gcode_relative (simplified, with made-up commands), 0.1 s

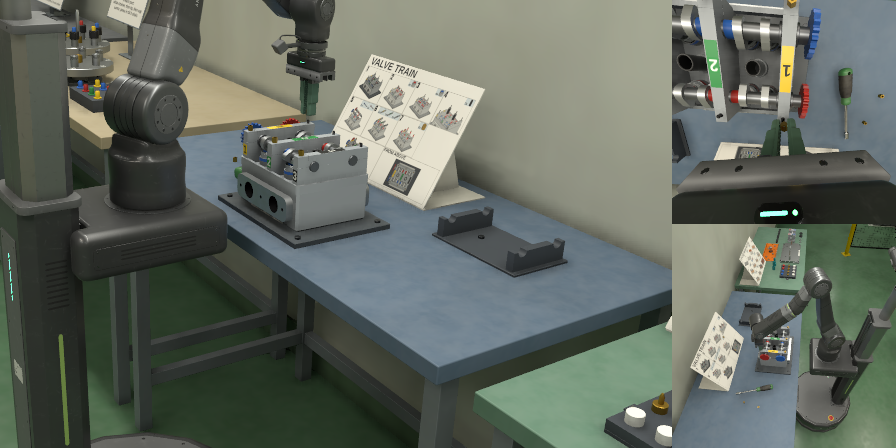R 486 75 202, -1 0 -100, -14 99 0, 9. Base. Camera -647 -1530 695, 57 74 -36, 81 -59 5

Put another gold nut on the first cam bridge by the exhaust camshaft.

G91 G1 X0.0 Y-0.4 Z-1.3 A0.0 B0.0 C0.3 S7.0
